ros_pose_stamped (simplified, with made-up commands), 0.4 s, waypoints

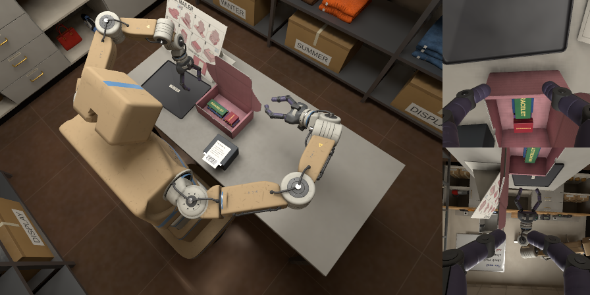R 493 -204 286, 0 93 -36, -100 0 -2, 24, tips 0 -20 146, 0 20 147. L 436 209 127, 0 -24 -97, 100 0 0, 58, tips 0 38 146, 0 -37 147. Base. Camera 15 -493 1125, 24 34 -91, 68 -73 -9
right_pose: {position: {x: 0.4930, y: -0.2042, z: 0.2856}, orientation: {x: -0.586, y: 0.579, z: 0.397, w: 0.405}}
right_gripper: {position: 0.0237}
right_thumb: {thumb_x: 0.0000, thumb_y: -0.0201, thumb_z: 0.1459}
right_index: {index_x: 0.0000, index_y: 0.0202, index_z: 0.1466}
left_pose: {position: {x: 0.4360, y: 0.2090, z: 0.1266}, orientation: {x: 0.703, y: 0.701, z: -0.084, w: 0.085}}
left_gripper: {position: 0.0581}
left_thumb: {thumb_x: 0.0000, thumb_y: 0.0376, thumb_z: 0.1458}
left_index: {index_x: 0.0000, index_y: -0.0371, index_z: 0.1466}
base: {forward: 0.0000, left: 0.0000, turn_left: 0.000}

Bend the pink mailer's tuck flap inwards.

right_pose: {position: {x: 0.5253, y: -0.1318, z: 0.2929}, orientation: {x: -0.572, y: 0.571, z: 0.411, w: 0.422}}
right_gripper: {position: 0.0238}
right_thumb: {thumb_x: 0.0000, thumb_y: -0.0201, thumb_z: 0.1460}
right_index: {index_x: 0.0000, index_y: 0.0205, index_z: 0.1461}
left_pose: {position: {x: 0.4944, y: 0.2505, z: 0.1894}, orientation: {x: 0.675, y: 0.654, z: -0.246, w: 0.238}}
left_gripper: {position: 0.0584}
left_thumb: {thumb_x: 0.0000, thumb_y: 0.0385, thumb_z: 0.1458}
left_index: {index_x: 0.0000, index_y: -0.0372, index_z: 0.1465}
base: {forward: 0.0000, left: -0.0001, turn_left: 0.000}
